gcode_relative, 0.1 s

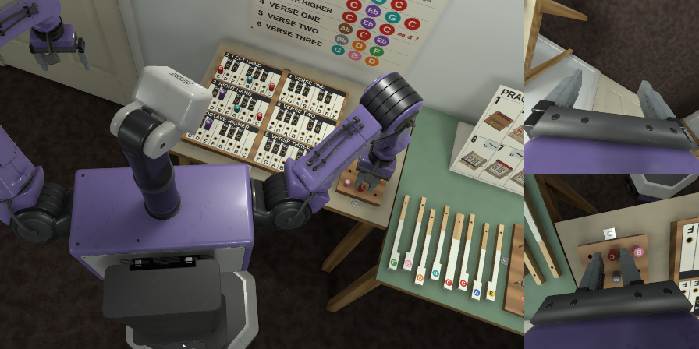R 222 -531 67, -19 8 -98, 41 91 0, 29. L 520 271 254, 0 0 -100, 0 100 0, 94. Base. Camera -269 -92 1290, 40 -11 -91, -8 -99 8

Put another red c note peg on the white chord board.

T1 G91 G1 X-0.4 Y-0.4 Z-5.1
